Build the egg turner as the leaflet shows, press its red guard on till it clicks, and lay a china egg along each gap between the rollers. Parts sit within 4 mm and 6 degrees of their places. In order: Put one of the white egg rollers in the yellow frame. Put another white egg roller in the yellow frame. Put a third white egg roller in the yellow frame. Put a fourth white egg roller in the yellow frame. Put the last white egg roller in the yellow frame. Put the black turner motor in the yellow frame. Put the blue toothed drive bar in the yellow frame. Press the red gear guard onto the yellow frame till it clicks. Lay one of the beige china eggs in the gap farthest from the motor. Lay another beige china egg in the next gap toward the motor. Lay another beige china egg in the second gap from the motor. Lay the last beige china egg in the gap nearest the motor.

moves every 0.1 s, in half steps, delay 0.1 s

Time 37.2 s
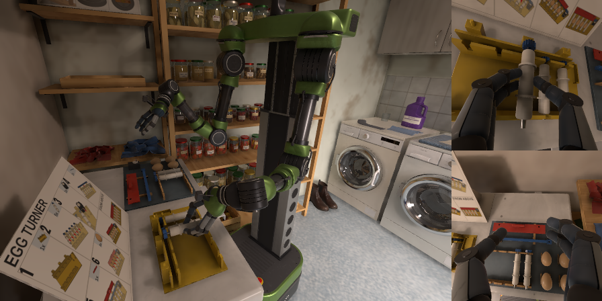C522 R410570481440571463448500585065t500458645i512540647m488540647e491593535 L474616382431571489461476589016t500518645i512484646m488484647e569592442

L502512504
L503512502
L502512501
L502514501
L502514501
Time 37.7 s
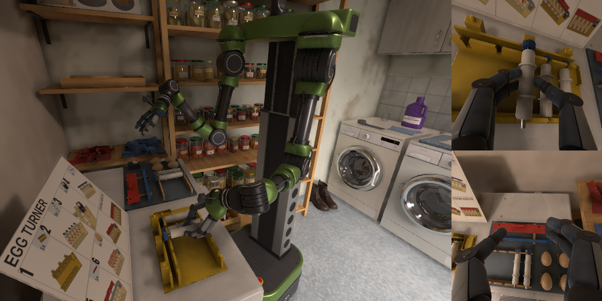C522 R410570481440571463448500585065t500458645i512540647m488540647e491593535 L474619383428568486460476588016t500518645i512484646m488484647e571593444

L502512501
L502512501
L502512501
L502514501
L502512501
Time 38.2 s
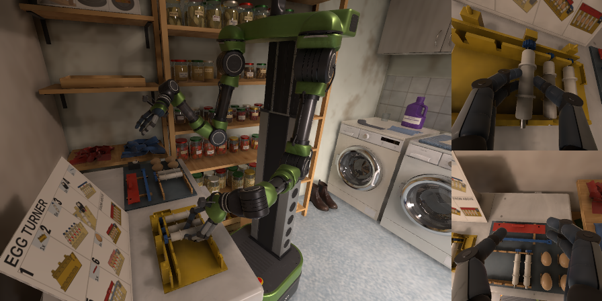C522 R410570481440571463448500585065t500458645i512540647m488540647e491593535 L474622383428568486460476588016t500518645i512484646m488484647e572593445

L502512501
L502512501
L502514501
L502512501
hold
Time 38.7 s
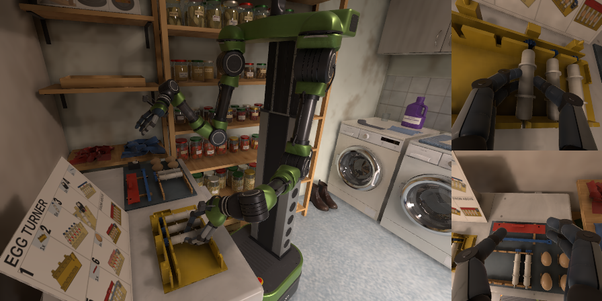C522 R410570481440571463448500585065t500458645i512540647m488540647e491593535 L474625383428568486460476588016t500518645i512484646m488484647e572593445

hold
Lt500486495i500512495m500514494
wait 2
L502498501t500492498i500506498m500507498
Lt500499500i500501500m500501500
L502496501t500501500i500498500m500499500
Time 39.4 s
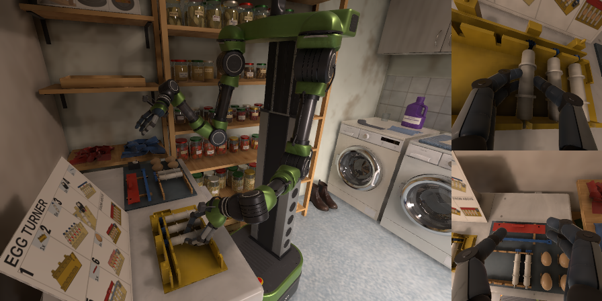C522 R410570481440571463448500585065t500458645i512540647m488540647e491593535 L474626383428568486460476589017t500518645i512485646m488484647e572593445

L502494501t500502500i500497500m500497500
L510478499t500503500i500496500m500497500
L519456500t500499500i500501500m500501500
L525426509t500503499i500496500m500495499
L524412525t500503500i500496501
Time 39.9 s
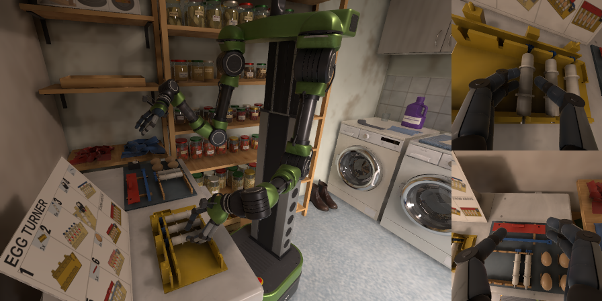C522 R410570481440571463448500585065t500458645i512540647m488540647e491593535 L476621383428568486460476588022t500521645i512482646m488481647e572593445

L507426562m500495500
L483454599501502498500i500497500
L464478623
L457488630501502498500t500501500i500499500
L456492632
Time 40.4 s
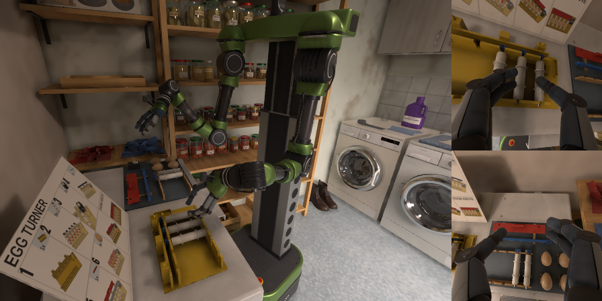C522 R410570481440571463448500585065t500458645i512540647m488540647e491593535 L473609400429569487460476589030t500524645i512477646m488476647e576594452

L458492633
L458492633503502499500
L458492633
L456492632
L456494632501502498500
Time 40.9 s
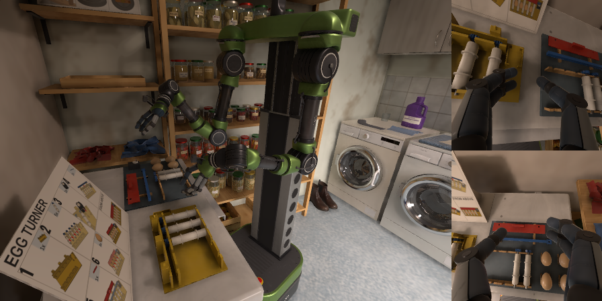C522 R410570481440571463448500585065t500458645i512540647m488540647e491593535 L463608429430570488460476589031t500525645i512477647m488476647e583594459

L456494632
L456492632
L456492632502502501500
L456492632503502499500
L458496625
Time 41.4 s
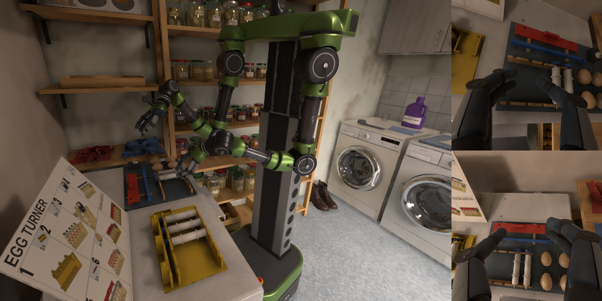C522 R410570481440571463448500585065t500458645i512540647m488540647e491593535 L453607458431571488460476589031t500525645i512477647m488476647e582594458

L460500615
L467514586
L475526553500502500500
L486522524
L494512508
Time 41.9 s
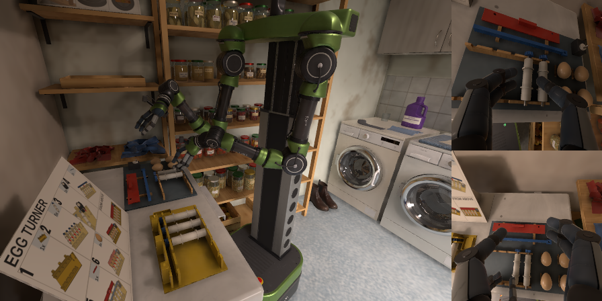C522 R410570481440571463448500585065t500458645i512540647m488540647e491593535 L445610478432572489461476589031t500525645i512477647m488476647e574594458

hold
hold
hold
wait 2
L496520502
L487540506503502499500
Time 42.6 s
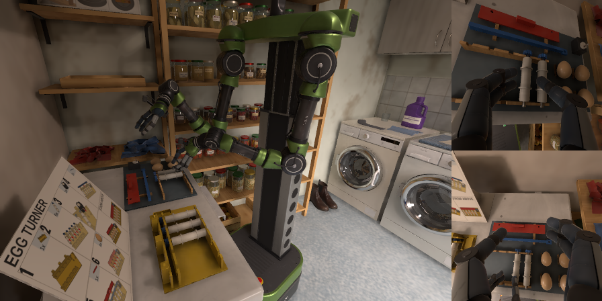C522 R410570481440571463448500585065t500458645i512540647m488540647e491593535 L444611478431572489461476589031t500525645i512477647m488476647e573594458

L481556507
L478558507
L481554507
L486546507
L493528503
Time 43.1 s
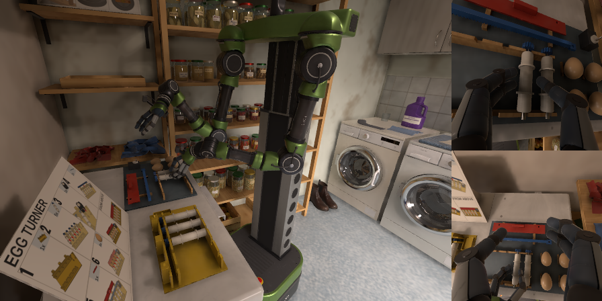C522 R410570481440571463448500585065t500458645i512540647m488540647e491593535 L440623480432572491462476589031t500525645i512477647m488476647e571594459

L497512501
hold
Lt500496500i500504500m500504500
Li500505500m500505500
Lt500496500i500505500m500505500
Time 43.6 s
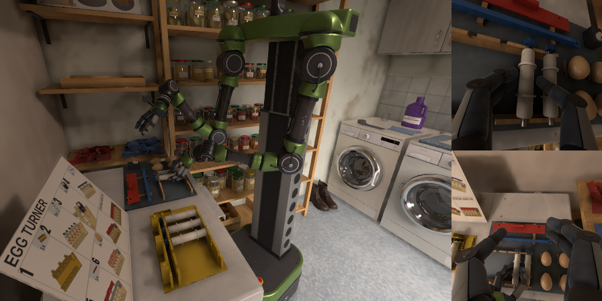C522 R410570481440571463448500585065t500458645i512540647m488540647e491593535 L439625480432572491462475589028t500523645i512478647m488478647e570594459

Lt500496500i500505500m500505500
Lt500496500i500505500m500505500
Lt500496500i500505500m500505500
Lt500498499i500502499m500502499
Lt500492497i500506497m500506497
Lt500486494i500511495m500511495
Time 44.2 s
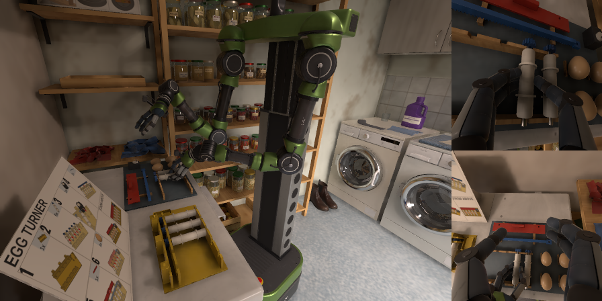C522 R410570481440571463448500585065t500458645i512540647m488540647e491593535 L439625480432572491462475589019t500519646i512483647m488483647e570594459

Lt500484493i500512495m500512495
L502496501
L503482499t500485494
L503462499
L506436492t500486495
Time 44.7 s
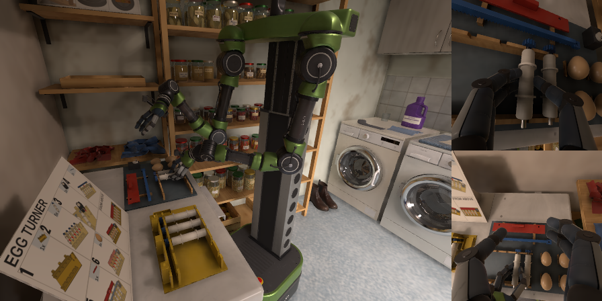C522 R410570481440571463448500585065t500458645i512540647m488540647e491593535 L439625480432572491462475589016t500518644i512484646m488484646e569594459

L510420481
L521430449
L534452417
L541476391
L546490379
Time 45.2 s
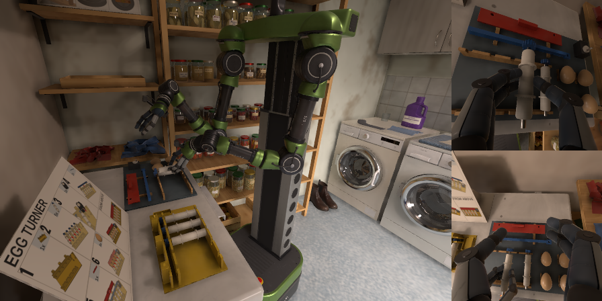C522 R410570481440571463448500585065t500458645i512540647m488540647e491593535 L442611472432572491462475589016t500518644i512484646m488484646e571594458

L547496375
L548500376
L547500375
L547500378
L547500375
